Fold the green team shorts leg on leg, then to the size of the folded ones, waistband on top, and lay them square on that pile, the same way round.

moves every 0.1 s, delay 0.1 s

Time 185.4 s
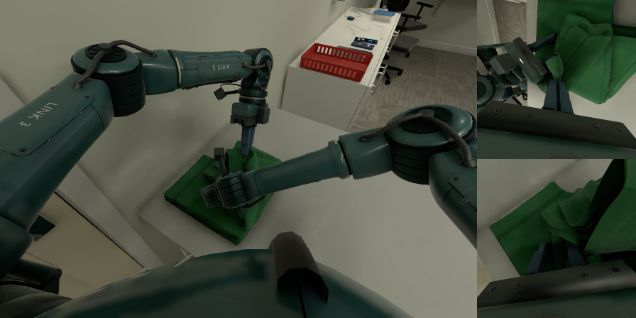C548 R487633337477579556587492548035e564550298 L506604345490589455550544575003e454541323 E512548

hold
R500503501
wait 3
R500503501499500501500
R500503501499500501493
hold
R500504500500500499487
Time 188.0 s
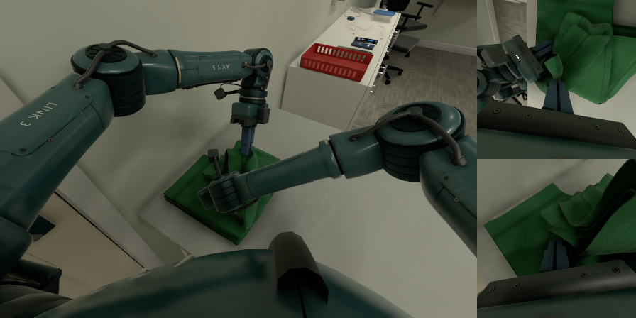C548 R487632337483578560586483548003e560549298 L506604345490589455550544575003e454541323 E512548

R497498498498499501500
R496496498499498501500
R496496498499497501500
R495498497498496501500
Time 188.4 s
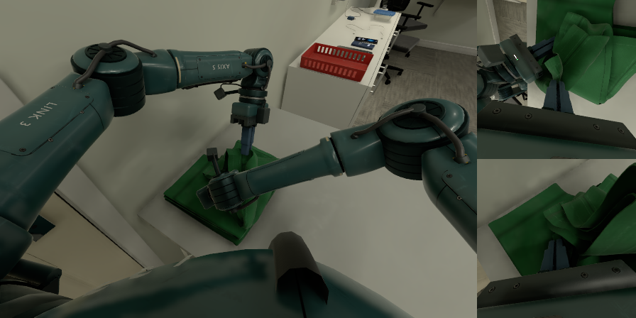C548 R486631336481579558585484550002e560548298 L506604345490589455550544575003e454541323 E512548

R493499495498494501500
R491499493498493500500
R490499492498493500500
R489499491498493501500
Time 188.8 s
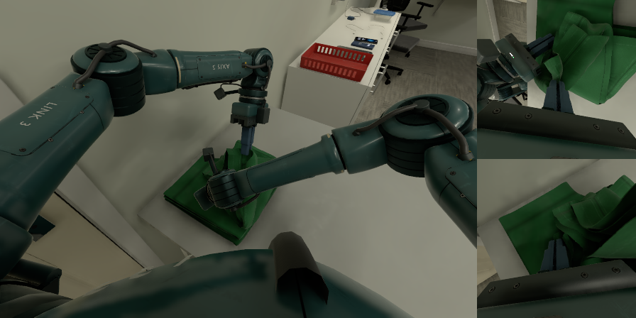C548 R483630334476581554581486556002e560547299 L506604345490589455550544575003e454541323 E512548

R490500492498493501500
R492501492498494500500
R493501493499494500500
R493501493499494500500
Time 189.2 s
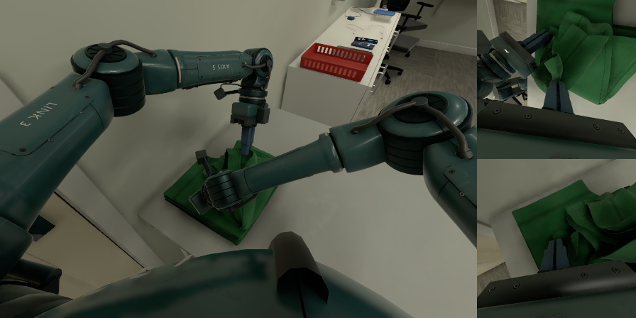C548 R479630330470582548575489565002e559546299 L506604345490589455550544575003e454541323 E512548

R494501494499495500500
R494501494499496500500
R495501495499496500500
R496501496499496500500
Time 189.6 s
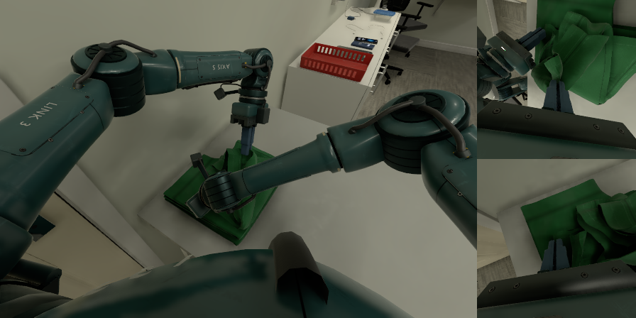C548 R476631328467583545570490571002e558546299 L506604345490589455550544575003e454541323 E512548

R498501498
hold
hold
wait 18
R499499497501500501513
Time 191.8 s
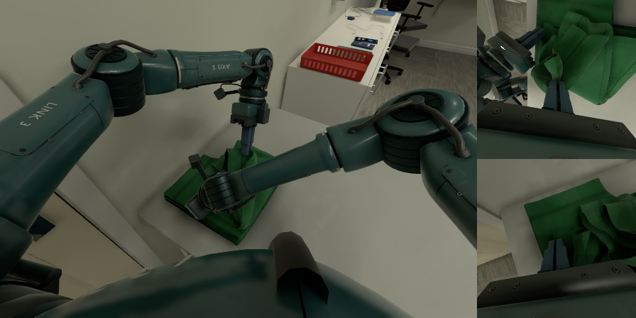C548 R475631327465583544568490573002e558545299 L506604345490589455550544575003e454541323 E512548

R498497495501501501522
R498498495500501501500
R497498496499500501519
R498498496499500502500
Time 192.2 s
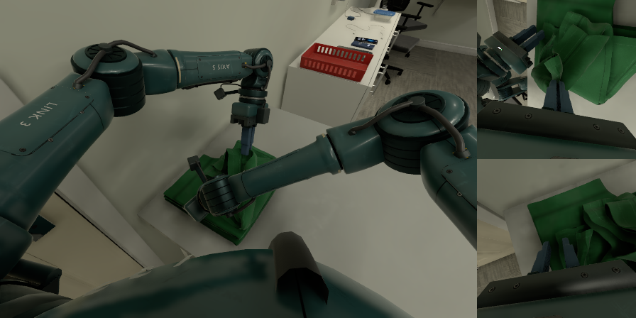C548 R475630325465582544568491572028e558546299 L506604345490589455550544575003e454541323 E512548

R498496496499500502500
R499494498
R501492501500501500500
R502491503
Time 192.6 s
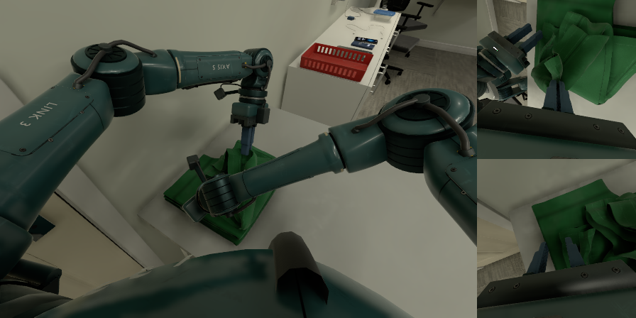C548 R474629324463582543569493572034e559545299 L506604345490589455550544575003e454541323 E512548

R503491503500502501500
R504492504500502501500
R505494507501502501500
R507496510502503501500
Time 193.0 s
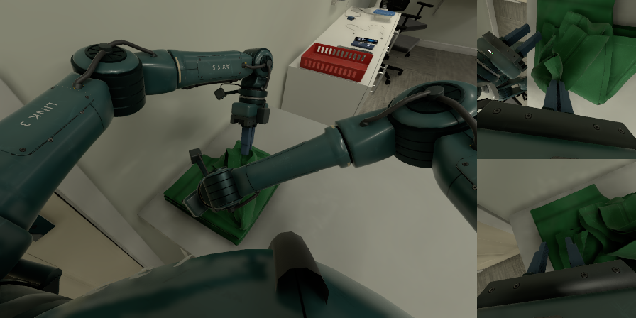C548 R475624326463582545571493570034e561543299 L506604345490589455550544575003e454541323 E512548

R510497513502505501500
R513498515502505500500
R513499516502505500500
R512503513502505500500
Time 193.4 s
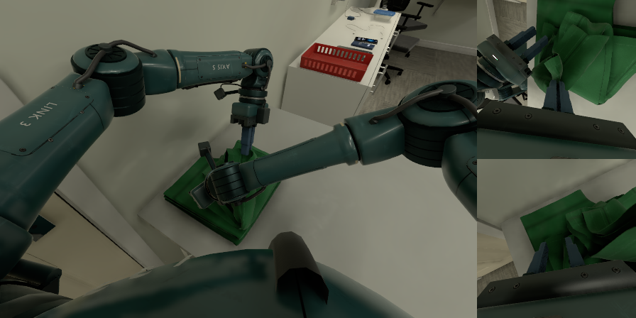C548 R480623332466580549575492565034e564542299 L506604345490589455550544575003e454541323 E512548

R510506510501504499500
R506509507501504499500
R503510505501503499500
R501510502
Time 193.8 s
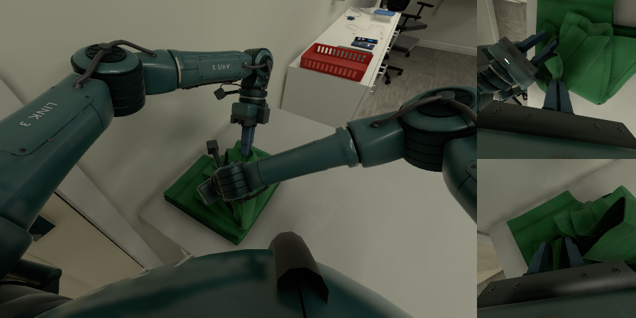C548 R484626336470579553579490560034e565544299 L506604345490589455550544575003e454541323 E512548

R501508501
R500506499
R500505499
R500503499
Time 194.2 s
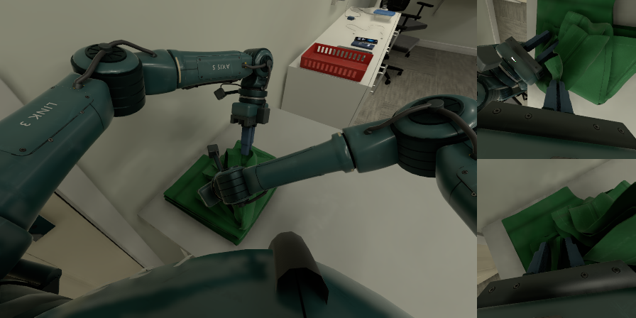C548 R484629336470579553579489560034e564547298 L506604345490589455550544575003e454541323 E512548

hold
hold
hold
R499502500
R499504500500501500493
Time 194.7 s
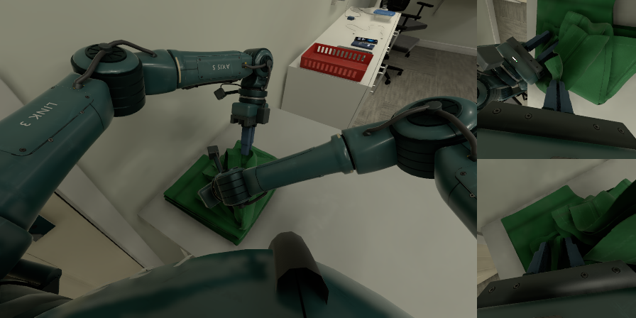C548 R484630336471579553579489560034e564548298 L506604345490589455550544575003e454541323 E512548

R499503499
R498501498500500500490
R497500498
R497500498500500501494
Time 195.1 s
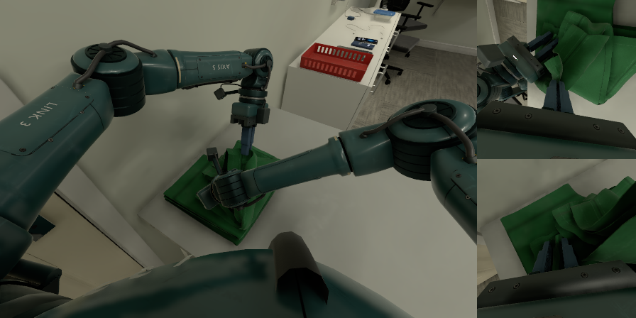C548 R483631335471579553580489559021e563549298 L506604345490589455550544575003e454541323 E512548

R497500498
R498501498500500500492
R497500497500500500492
R497500497
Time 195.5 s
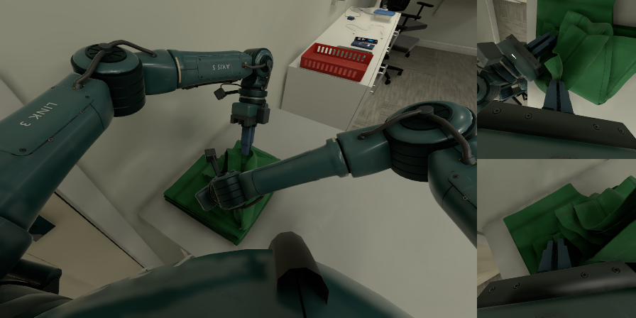C548 R482631335470579554580490559007e563549298 L506604345490589455550544575003e454541323 E512548

R498500498499500500495
hold
R500499500
hold
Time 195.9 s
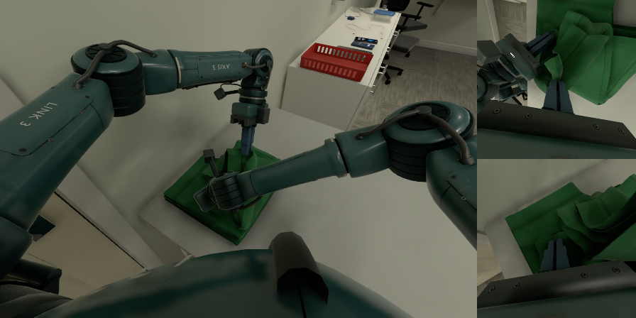C548 R481631334470579553580490559003e562549298 L506604345490589455550544575003e454541323 E512548

R500498500500499500500
R499496499500498499500
R499494498500497499500
R498494498499496499500
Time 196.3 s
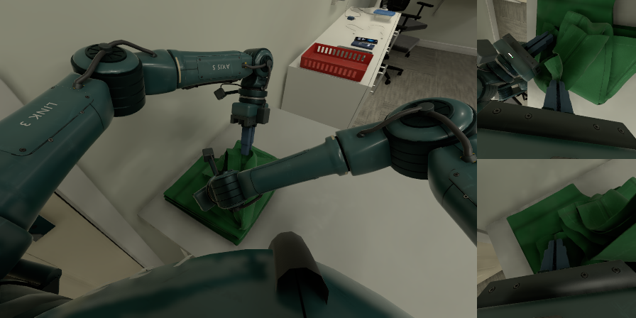C548 R481630333470580552579490561003e562548298 L506604345490589455550544575003e454541323 E512548

R498496498499495500500
R496498497499494500500
R496499496499494500500
R495499495498494500500
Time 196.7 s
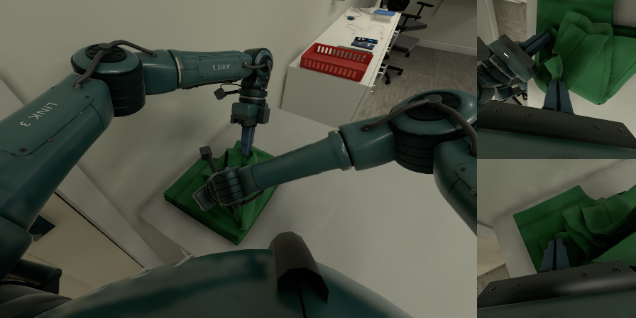C548 R480628332466581549574490567003e562545299 L506604345490589455550544575003e454541323 E512548

R496499495498495500500
R496500495499496500500
R497500496499497500500
hold
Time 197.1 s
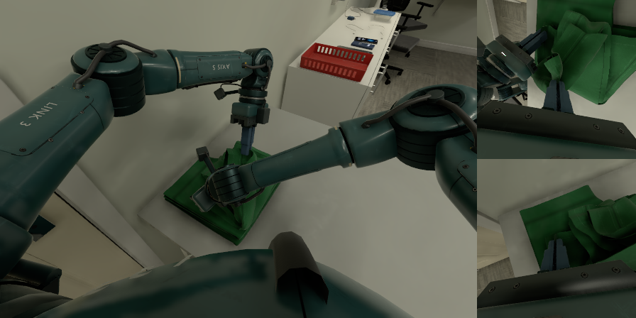C548 R478628330463582545569491572003e562544299 L506604345490589455550544575003e454541323 E512548

hold
hold
R499502499499500502513
R498503499498500503522
R498503498497500504500
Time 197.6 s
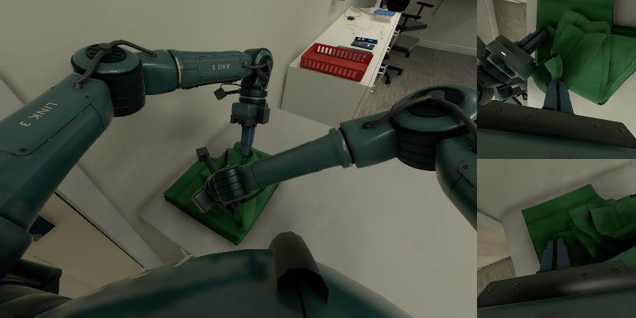C548 R478628330462582544568493573005e562544299 L506604345490589455550544575003e454541323 E512548

R498502497496500504520
R498502497495500504500
R497501497496500503500
R497501497498499502500
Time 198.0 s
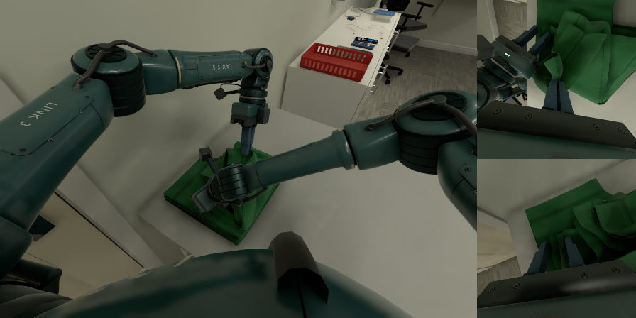C548 R477629329458582539569501573034e564546299 L506604345490589455550544575003e454541323 E512548

R497501496
R498501496499499501500
R497501495499498501500
R497501495
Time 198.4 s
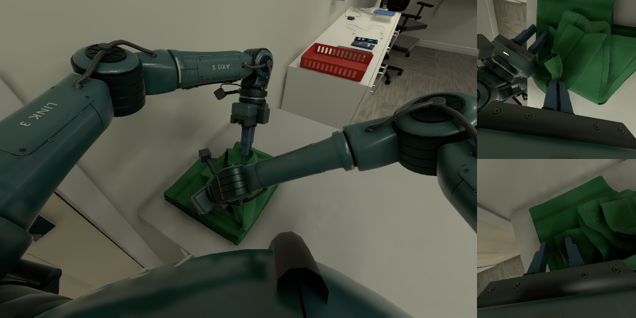C548 R476630327455582537568504573034e564546298 L506604345490589455550544575003e454541323 E512548

R496501494500498500500
R495501493500498500500
R495501493499498500500
R495501493500498500500
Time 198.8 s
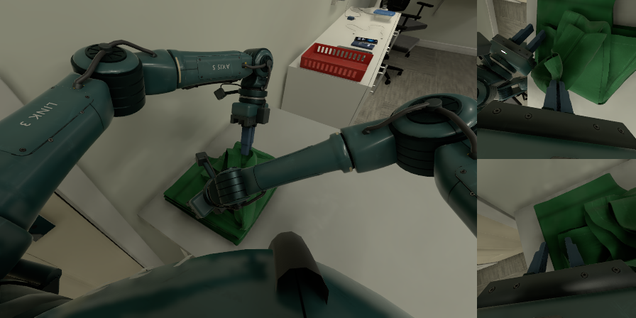C548 R474630325454581535566505575034e563547298 L506604345490589455550544575003e454541323 E512548

R495500492500498500500
R496500491
R497499491500499500500
R499497489
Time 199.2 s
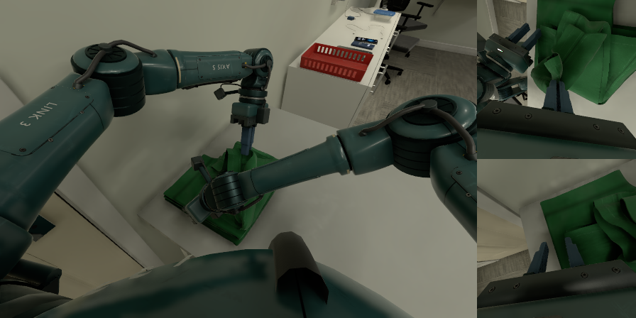C548 R472630321453582533564505577034e562547299 L506604345490589455550544575003e454541323 E512548

R500494489
R501492490
R502492490
R503492491500501500500
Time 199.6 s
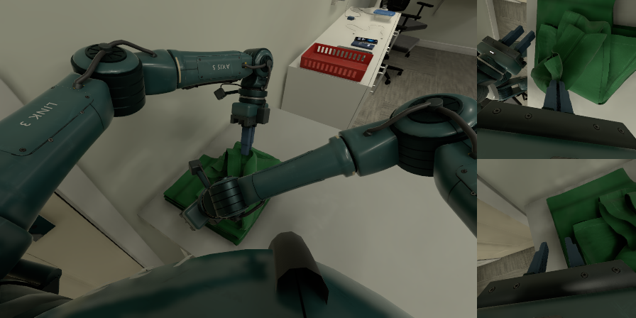C548 R472628317453582533563505577034e563547298 L506604345490589455550544575003e454541323 E512548

R506491492501502499500
R507491493
R508491493500501500500
R508492494500501500500
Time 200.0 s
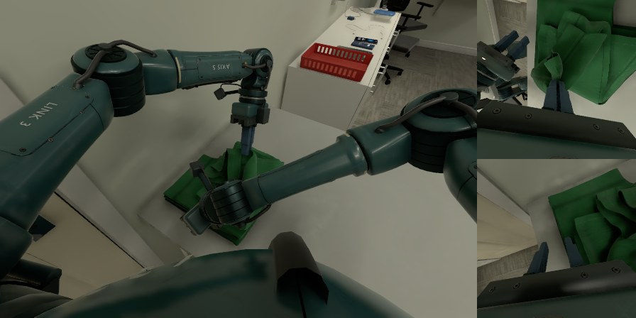C548 R474624313454582535565504576034e566545298 L506604345490589455550544575003e454541323 E512548

R507493496501501500500
R504496498
R501499499
hold
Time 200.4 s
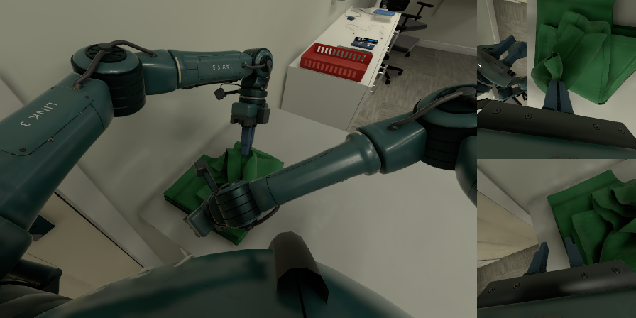C548 R477621311454581536566503575034e569543298 L506604345490589455550544575003e454541323 E512548

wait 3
L499500501 B499499500
L497500502 B499497500
L495500503 B498495500
L495500504 B498493500
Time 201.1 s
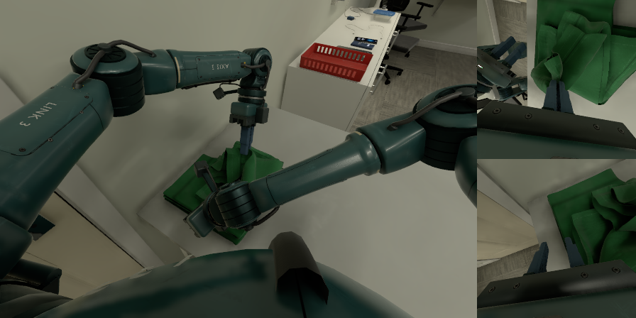C548 R477621311454581536566503575034e569543298 L505604345490589455550544575003e454541323 E512548

L493500504 B497492500
L492499505 B496491500
L491499506 B495490500
L490500507 B495488500
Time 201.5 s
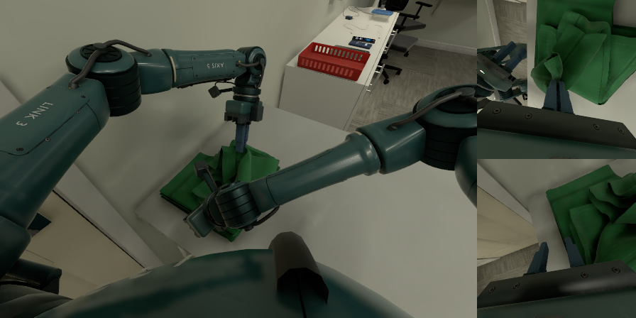C548 R477621311454581536566503575034e568543299 L502604347490589455550544575003e452541323 E512548

L489500507 B495487500
L488500508 B495486500
L488500508 B495486500
L488500509 B495486500
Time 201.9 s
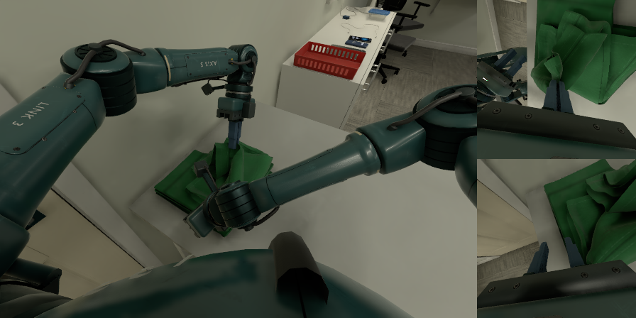C548 R477621311454581536566503575034e569543298 L497604350490589455550544575003e451541323 E512548

L487500509 B494485500
L486500509 B494485500
L487499508 B494485500
L487500509 B494485499
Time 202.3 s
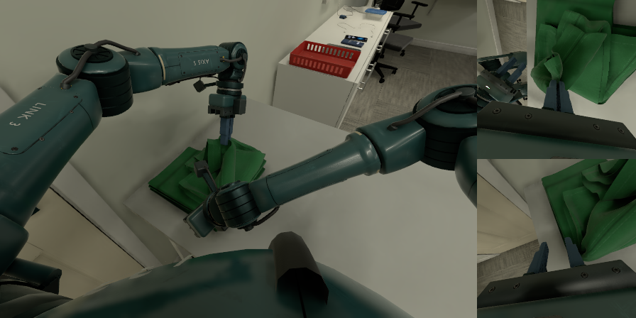C548 R477621311454581536566503575034e569543298 L491604354490589455550544575003e449541323 E512548

L487500509 B494485499
L489500508 B494486500
L489500508 B495487500
L489500507 B495488500
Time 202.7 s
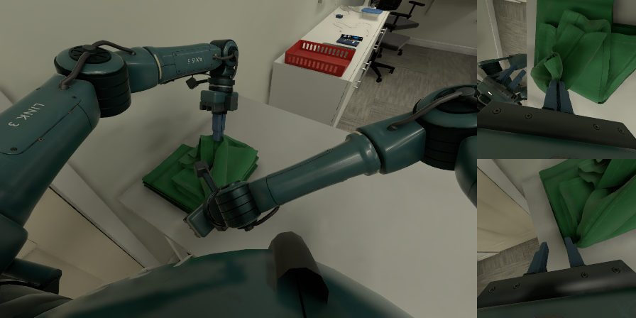C548 R477621311454581536566503575034e568543299 L485604358490589455550544575003e447542324 E512548

L490500506 B496489500
L491500505 B496490500
L493500505 B497491500
L494500505 B497493500
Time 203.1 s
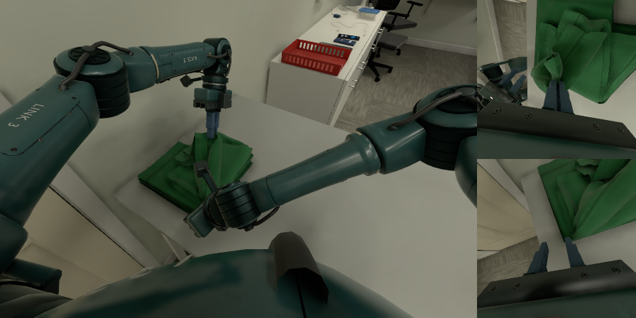C548 R477621311454581536566503575034e568543299 L481604361490589455550544575003e447542323 E512548

L495500504 B498494500
L496500502 B498496500
L498500501 B499497500
hold
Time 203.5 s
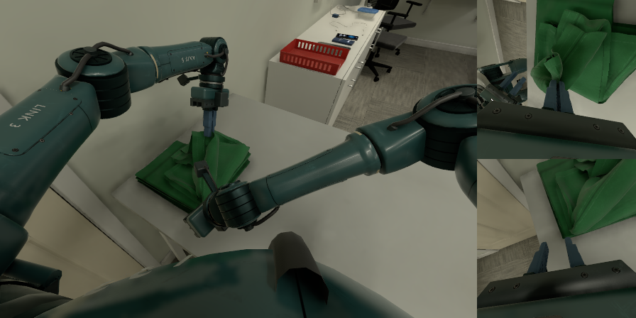C548 R477621311454581536566503575034e568543298 L479604362490589455550544575003e448542323 E512548

hold
hold
hold
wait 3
R505499498 L496499500
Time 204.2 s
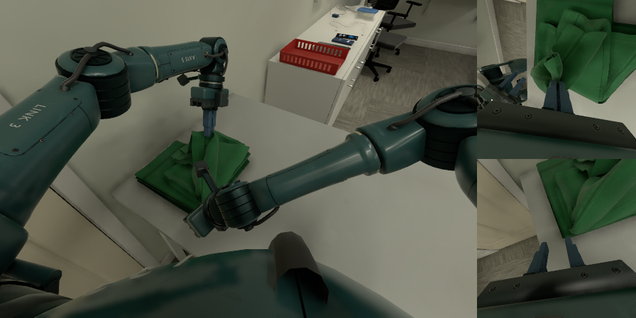C548 R477621311454581536566503575034e569543298 L479604362490589455550544575003e448542323 E512548

R509498495500500500503 L493497500501500501500
R513497494 L491496501502501501500
R515497493500500500505 L489496501502501501500
R517497494 L488497500502501500500
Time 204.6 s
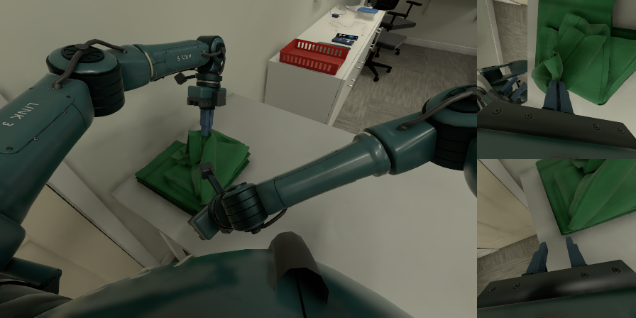C548 R479621310454581536566503575037e572543298 L477603362489589456550544575003e445541323 E512548

R518496494499500499503 L487497500502501501500
R519495494 L486497499502501501500
R521495494500500500504 L486498499502501501500
R522495495500501500500 L485499499503501501500
